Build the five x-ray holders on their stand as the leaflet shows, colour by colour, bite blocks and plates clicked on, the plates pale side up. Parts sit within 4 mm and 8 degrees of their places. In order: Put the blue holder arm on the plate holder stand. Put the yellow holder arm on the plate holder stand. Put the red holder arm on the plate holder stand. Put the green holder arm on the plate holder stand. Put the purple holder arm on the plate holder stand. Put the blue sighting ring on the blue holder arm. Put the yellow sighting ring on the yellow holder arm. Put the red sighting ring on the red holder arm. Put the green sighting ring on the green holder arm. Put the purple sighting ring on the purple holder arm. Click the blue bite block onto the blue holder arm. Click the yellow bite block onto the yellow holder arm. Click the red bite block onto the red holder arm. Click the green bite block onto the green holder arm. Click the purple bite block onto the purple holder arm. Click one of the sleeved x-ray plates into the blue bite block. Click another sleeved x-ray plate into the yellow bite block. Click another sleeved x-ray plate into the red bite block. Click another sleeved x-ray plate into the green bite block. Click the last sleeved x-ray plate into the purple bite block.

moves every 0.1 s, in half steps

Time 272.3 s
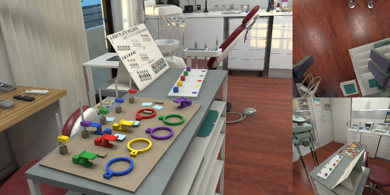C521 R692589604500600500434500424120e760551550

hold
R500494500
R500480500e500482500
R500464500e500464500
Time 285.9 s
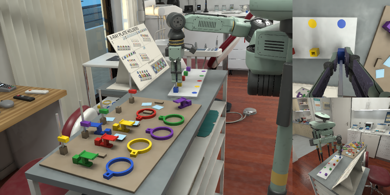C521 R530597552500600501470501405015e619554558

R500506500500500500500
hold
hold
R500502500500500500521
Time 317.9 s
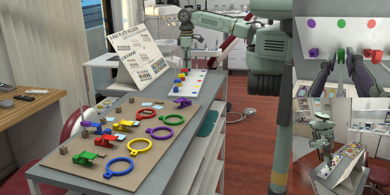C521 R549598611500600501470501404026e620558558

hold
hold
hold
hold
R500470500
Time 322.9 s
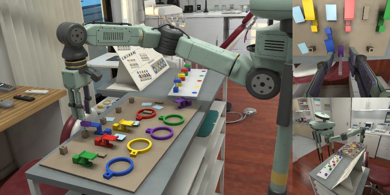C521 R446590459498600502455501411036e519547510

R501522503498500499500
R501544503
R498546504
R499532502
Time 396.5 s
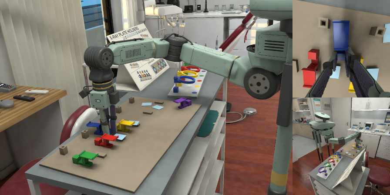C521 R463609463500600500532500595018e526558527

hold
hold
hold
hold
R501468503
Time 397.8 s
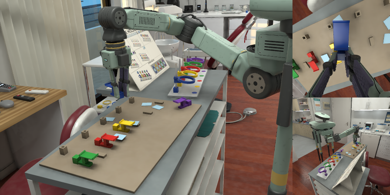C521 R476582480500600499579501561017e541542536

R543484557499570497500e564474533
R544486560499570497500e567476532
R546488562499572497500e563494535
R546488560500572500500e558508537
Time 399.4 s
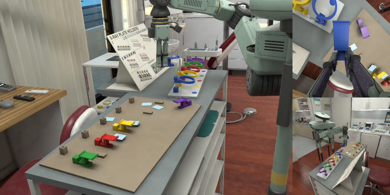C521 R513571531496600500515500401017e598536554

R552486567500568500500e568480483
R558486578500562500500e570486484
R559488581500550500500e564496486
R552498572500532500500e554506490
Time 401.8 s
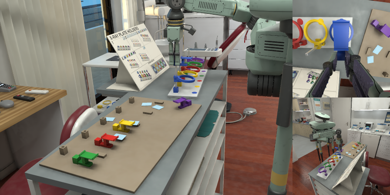C521 R529577552497600502470500405017e618539552

hold
hold
R500500500
R500502500
R500508500
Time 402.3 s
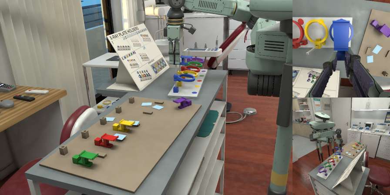C521 R529576552496600502470501405017e618538552

R500514500
hold
R500504500500500500519
hold
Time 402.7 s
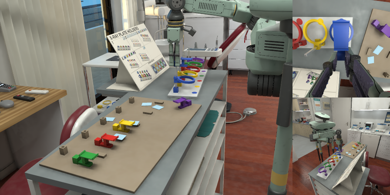C521 R529578552497600502470501405018e618539552

hold
hold
hold
hold
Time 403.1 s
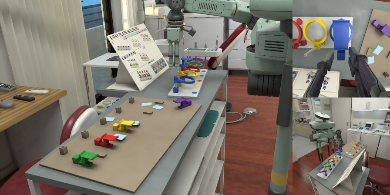C521 R529578552497600502470501405037e618539552

hold
hold
R500476500e499484493
R498452495e492472488
R486450477
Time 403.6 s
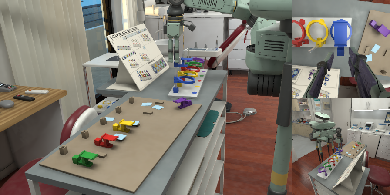C521 R528572551496600502470501405037e618536551

R467466454e459490505
R449488435500502500500e439502516
R438506420498504499500e428502516
R435520417498506499500e420510516
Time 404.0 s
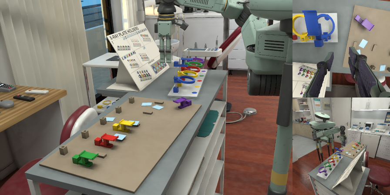C521 R518570537497600502468501405037e606535552

R435528417498506499500e417510511
R435532417498506499500e416504504
R437530417500506500500e410514504
R434530414500506500500e405514499
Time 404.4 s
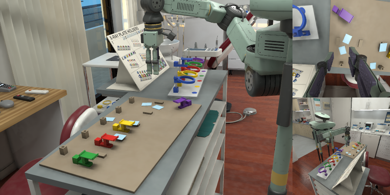C521 R504576519498600502464501407037e588537554

R436530419498506499500e409508490
R435530417498506499500e401522489
R435532417
R433532416497504501500
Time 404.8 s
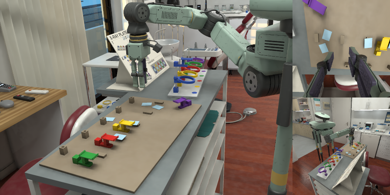C521 R492582504499600501461501408037e567540551

R433532416500506500500
R435530417500506500500
R436530419497506501500e422500452
R436532419497506501500e418520453
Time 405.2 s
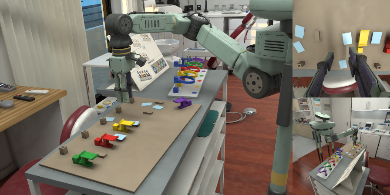C521 R477589484500600500456500410037e549541541

R439532423e417538455
R451536436
R466536458
R482522480
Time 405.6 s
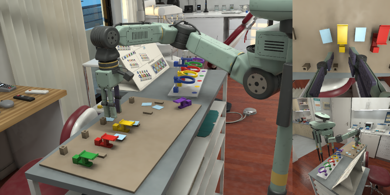C521 R468596471500600500456500410037e534547532

hold
hold
hold
hold
hold
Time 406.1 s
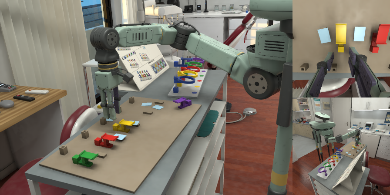C521 R468597471500600500456500410037e534548532

R499520502
R499540502500502500500
R499550502
R502546501
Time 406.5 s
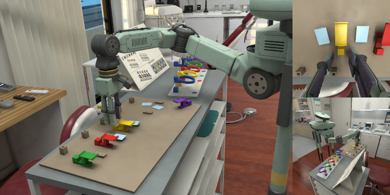C521 R468602472500600500455500411037e533551533

R502536501
R500526500e502506505
R500514500
hold
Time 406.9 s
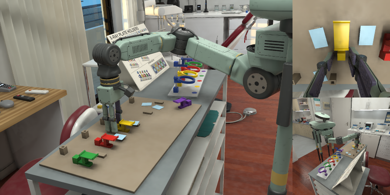C521 R468609472500600500455500411037e533553534

hold
R500498500500500500473
hold
hold
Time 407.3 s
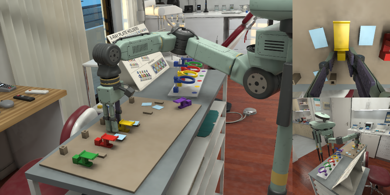C521 R468609472500600500455500411026e533553534

hold
hold
hold
hold
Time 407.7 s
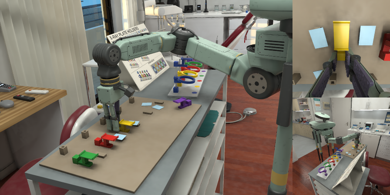C521 R468609472500600500455500411018e533553534

hold
hold
hold
R503476508
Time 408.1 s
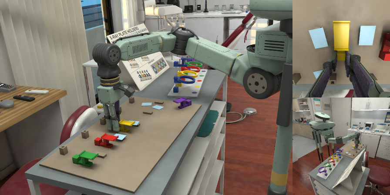C521 R468609472500600500455500411017e533553534

R508450518
R519436543
R530438569500498500500e553474535
R537446587e565476542
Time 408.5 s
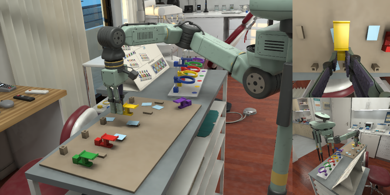C521 R472596483499600500456499410017e540548539

R542454591500496500500e568484544
R543460594e571492543
R542464596503494499500e569494537
R544464596503494499500e569496533
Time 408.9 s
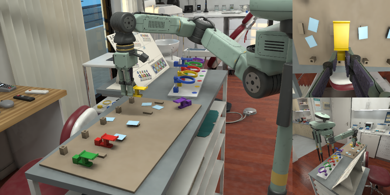C521 R481588503499600500459500409017e555546548

R545464595e571496532
R548466592500496500500e569498527
R551466591502494501500e570500525
R554466590502494501500e570500520
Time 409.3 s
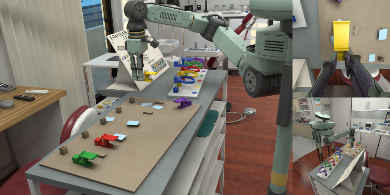C521 R492580522498600501462500407017e571546554

R557466587503496499500e567502517
R561466582503496499500e568500513
R564464581502496501500e576482504
R570464581500496500500e584470496
